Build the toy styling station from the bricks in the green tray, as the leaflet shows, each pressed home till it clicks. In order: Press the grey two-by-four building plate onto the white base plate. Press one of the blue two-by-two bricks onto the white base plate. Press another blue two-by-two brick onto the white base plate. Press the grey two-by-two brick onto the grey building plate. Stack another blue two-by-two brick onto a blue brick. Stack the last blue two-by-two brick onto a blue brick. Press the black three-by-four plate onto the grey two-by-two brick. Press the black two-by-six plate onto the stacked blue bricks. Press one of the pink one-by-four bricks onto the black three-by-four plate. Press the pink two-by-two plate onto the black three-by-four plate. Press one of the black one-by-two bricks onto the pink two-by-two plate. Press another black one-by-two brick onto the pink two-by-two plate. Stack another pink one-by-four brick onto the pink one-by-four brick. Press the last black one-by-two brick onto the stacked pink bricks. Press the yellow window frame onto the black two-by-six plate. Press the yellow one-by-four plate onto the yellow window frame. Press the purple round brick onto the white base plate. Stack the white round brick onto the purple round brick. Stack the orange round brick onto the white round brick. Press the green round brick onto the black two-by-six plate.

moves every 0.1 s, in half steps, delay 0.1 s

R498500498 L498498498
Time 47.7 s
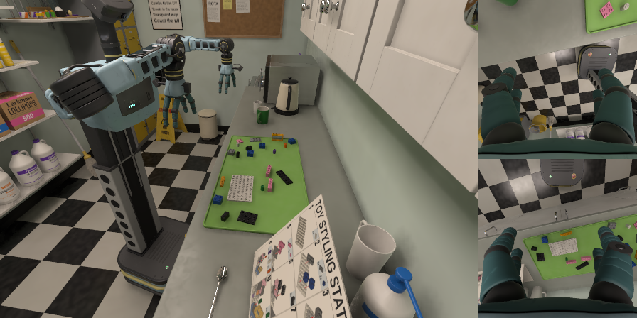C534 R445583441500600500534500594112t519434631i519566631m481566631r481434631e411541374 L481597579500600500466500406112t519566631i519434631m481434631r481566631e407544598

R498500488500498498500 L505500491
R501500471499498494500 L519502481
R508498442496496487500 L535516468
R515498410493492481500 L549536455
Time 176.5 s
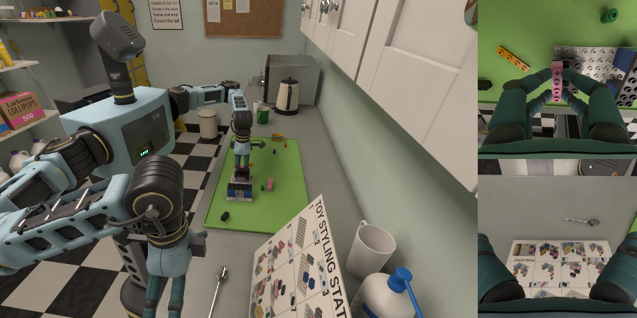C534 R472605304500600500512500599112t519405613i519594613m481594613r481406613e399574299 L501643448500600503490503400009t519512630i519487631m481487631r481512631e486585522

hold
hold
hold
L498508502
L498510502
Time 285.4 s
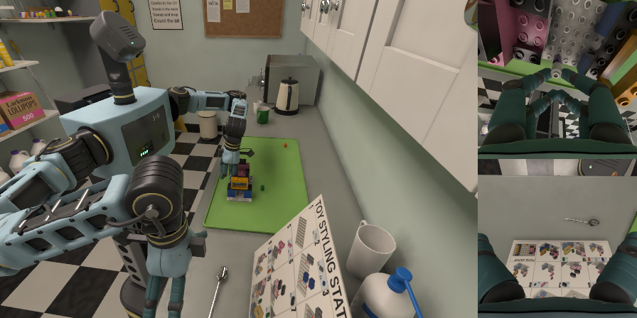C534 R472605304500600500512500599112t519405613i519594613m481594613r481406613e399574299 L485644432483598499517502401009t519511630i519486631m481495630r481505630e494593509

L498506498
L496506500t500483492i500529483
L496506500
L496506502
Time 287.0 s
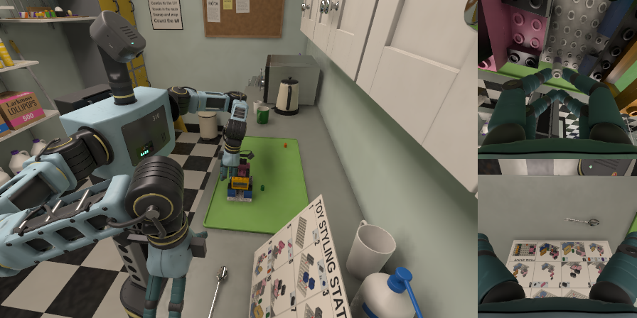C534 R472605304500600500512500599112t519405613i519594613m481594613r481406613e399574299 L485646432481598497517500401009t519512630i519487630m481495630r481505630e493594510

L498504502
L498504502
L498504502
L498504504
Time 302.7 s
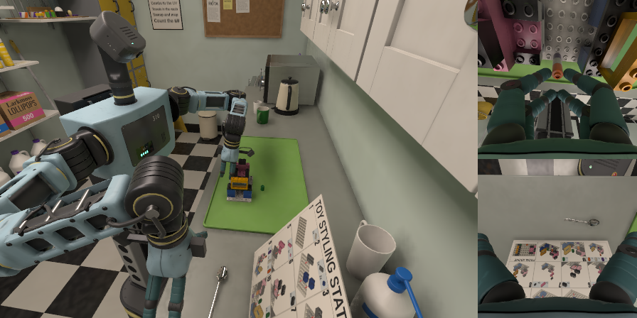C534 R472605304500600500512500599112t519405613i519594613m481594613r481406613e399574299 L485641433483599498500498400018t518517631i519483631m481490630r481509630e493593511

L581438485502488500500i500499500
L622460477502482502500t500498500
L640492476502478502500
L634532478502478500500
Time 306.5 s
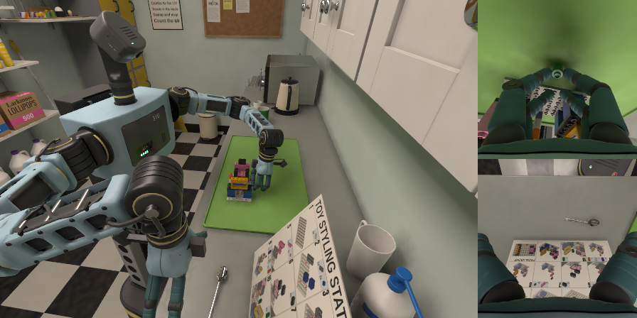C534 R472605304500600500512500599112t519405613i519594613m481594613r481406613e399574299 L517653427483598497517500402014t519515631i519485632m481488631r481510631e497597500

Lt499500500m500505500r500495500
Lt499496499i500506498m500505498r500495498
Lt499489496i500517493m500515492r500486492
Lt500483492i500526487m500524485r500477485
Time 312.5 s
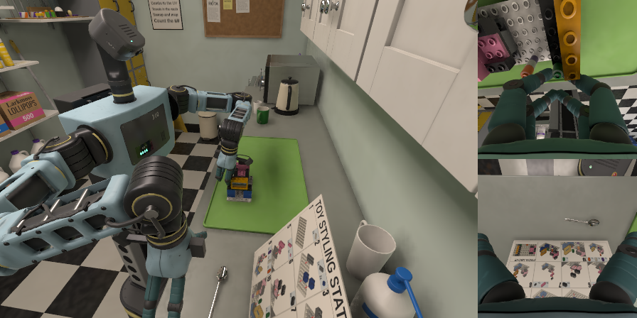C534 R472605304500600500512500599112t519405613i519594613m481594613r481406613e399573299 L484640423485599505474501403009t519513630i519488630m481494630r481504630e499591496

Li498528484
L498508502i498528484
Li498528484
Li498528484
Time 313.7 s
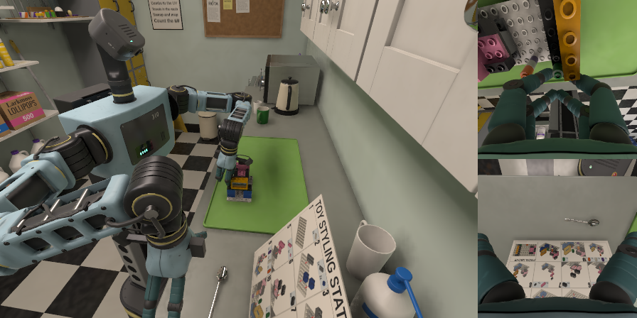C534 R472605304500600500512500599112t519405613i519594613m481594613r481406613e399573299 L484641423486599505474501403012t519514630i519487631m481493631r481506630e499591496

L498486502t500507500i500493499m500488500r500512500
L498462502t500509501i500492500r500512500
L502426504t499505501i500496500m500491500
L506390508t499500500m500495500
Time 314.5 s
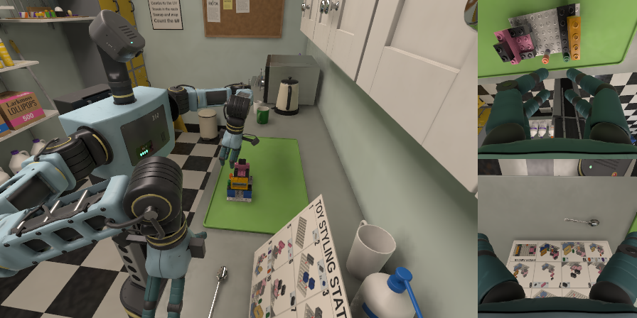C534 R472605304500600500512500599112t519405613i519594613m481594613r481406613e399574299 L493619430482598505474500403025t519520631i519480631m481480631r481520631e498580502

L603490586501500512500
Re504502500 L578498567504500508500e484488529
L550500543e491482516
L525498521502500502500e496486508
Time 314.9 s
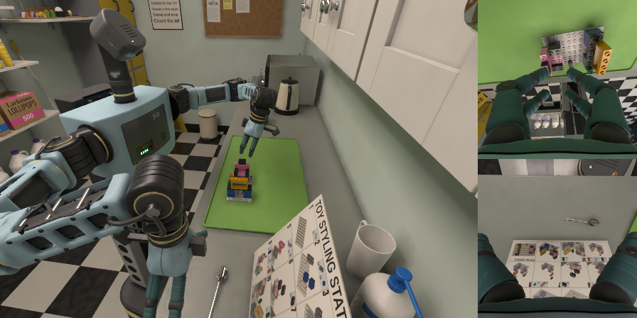C534 R472605304500600500512500599112t519405613i519594613m481594613r481406613e399574299 L507618441475597506474499403025t519520631i519480631m481480631r481520631e495579508

hold
hold
hold
hold
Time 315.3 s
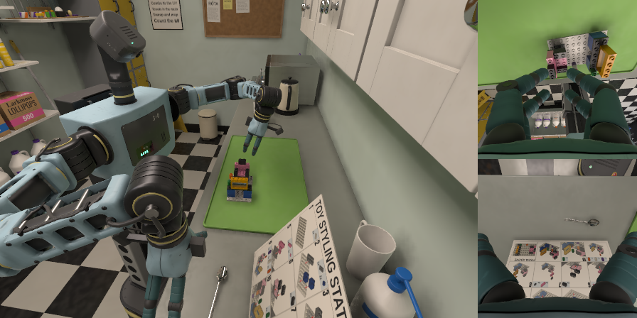C534 R472605304500600500512500599112t519405613i519594613m481594613r481406613e399574299 L509617443475597506474499403025t519520631i519480631m481480631r481520631e495578509

hold
hold
hold
L498500502
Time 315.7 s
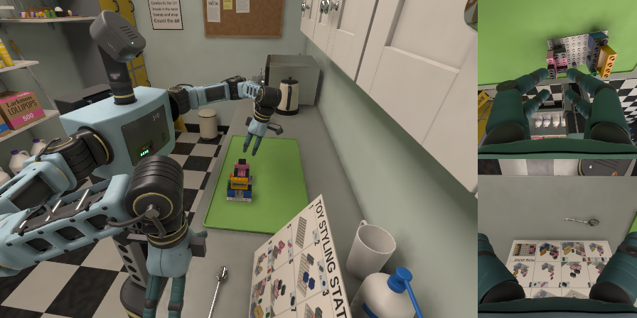C534 R472605304500600500512500599112t519405613i519594613m481594613r481406613e399574299 L509617443475597506474500403025t519520631i519480631m481480631r481520631e495578509

hold
hold
hold
hold
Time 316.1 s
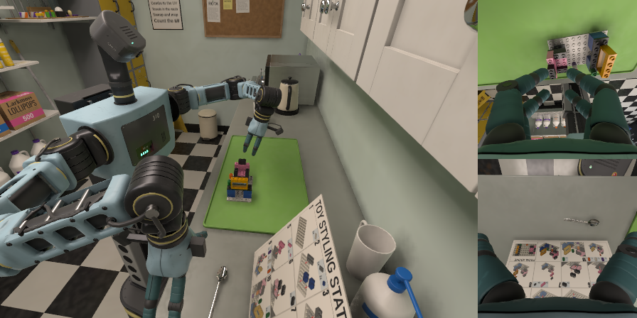C534 R472605304500600500512500599112t519405613i519594613m481594613r481406613e399574299 L509617443475597506474500403025t519520631i519480631m481480631r481520631e495578509

done
